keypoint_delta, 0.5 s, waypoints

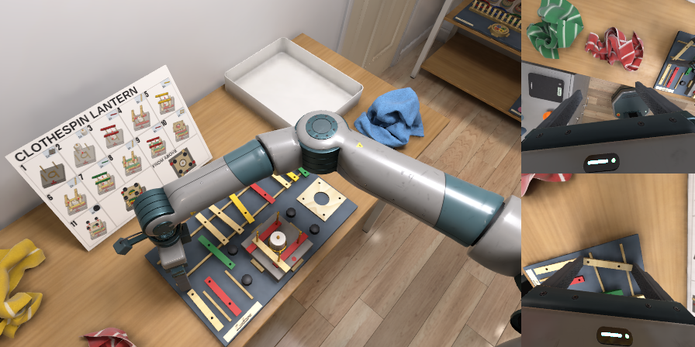R -175 863 314, 0 100 -1, -36 1 93, 114. L -271 594 -50, 0 100 0, 37 0 93, 128. Base. Camera 898, 2 83 56, 100 -3 0

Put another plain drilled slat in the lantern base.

R529434509502501512499501489 L500500500 B500500500
